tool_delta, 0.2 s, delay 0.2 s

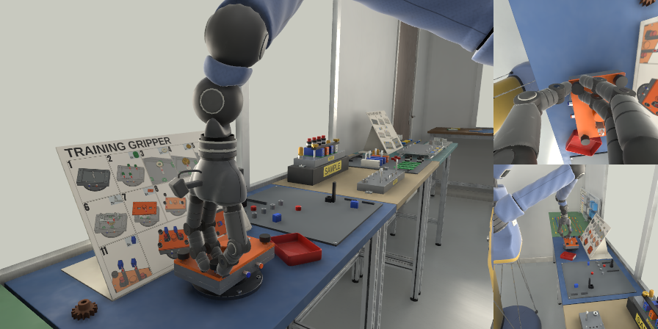R -52 263 524, -3 100 2, -66 -3 75, 10, tips 0 -17 176, 15 16 177, -15 15 177. Base. Camera 342, 0 19 98, 100 1 0

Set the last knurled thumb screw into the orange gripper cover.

R503501500500497595490t500513495i500490496m500489496 B500500500
